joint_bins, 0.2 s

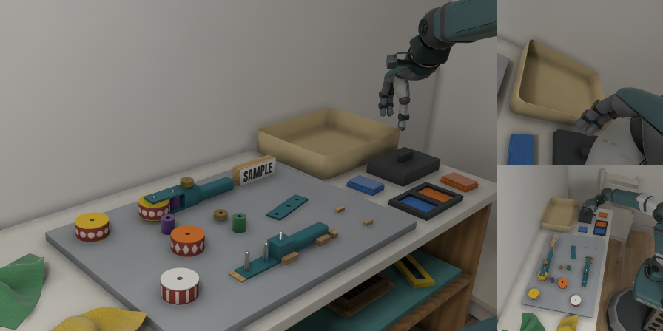R joints 19 10 98 35 -1, 595 -165 1006, 0 -1 -100, 95 -31 0, 71, tips 15 5 125, 21 90 126, 4 91 125. Torso joints 480. Camera -310 691 1400, 80 -45 -40, -47 -88 4

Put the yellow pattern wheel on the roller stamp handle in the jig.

111 124 135 125 128 203 128 128 128 128 128 128 128 128 128 128
